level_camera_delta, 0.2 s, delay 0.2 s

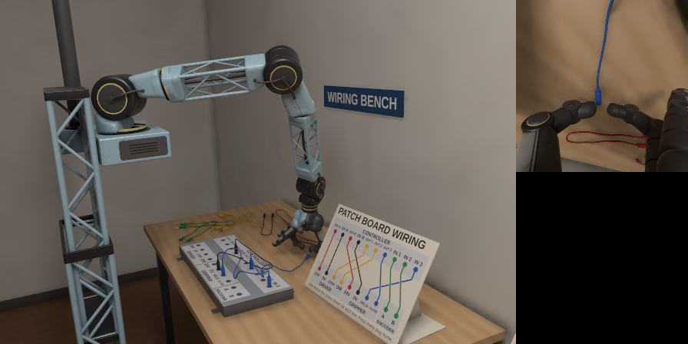R 149 728 1660, -6 98 19, -88 -14 45, 16, tips 0 -21 158, 30 118 162, 0 18 160, -30 124 157. Base. Camera 765, -1 24 97, 100 5 0

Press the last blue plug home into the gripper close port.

R501472500497510501499t500501500i500507494m500500500r500500500 B500500500
